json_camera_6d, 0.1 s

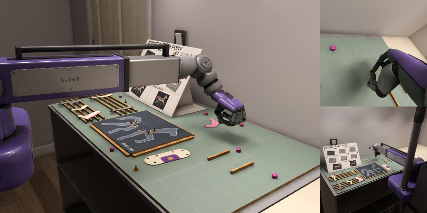R 236 69 1010, 1 94 33, 91 12 -39, 0, tips 18 36 105, 19 57 104, 7 33 74, -8 30 67, -17 31 60. Base. Camera 452, 0 -94 -33
{"arm": {"position": [0.236, 0.069, 1.010], "rotation": [0.409, -0.303, 0.861, 0.913, 0.125, -0.390], "gripper": 0.000, "thumb": [0.018, 0.036, 0.105], "index": [0.019, 0.057, 0.104], "middle": [0.007, 0.033, 0.074], "ring": [-0.008, 0.030, 0.067], "little": [-0.017, 0.031, 0.060]}, "base": [0.000, 0.000, 0.000]}

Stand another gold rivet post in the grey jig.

{"arm": {"position": [0.169, 0.061, 1.036], "rotation": [0.433, -0.295, 0.852, 0.902, 0.140, -0.409], "gripper": 0.000, "thumb": [0.018, 0.040, 0.102], "index": [0.020, 0.053, 0.101], "middle": [0.007, 0.032, 0.073], "ring": [-0.008, 0.030, 0.065], "little": [-0.016, 0.031, 0.060]}, "base": [0.000, 0.000, 0.000]}
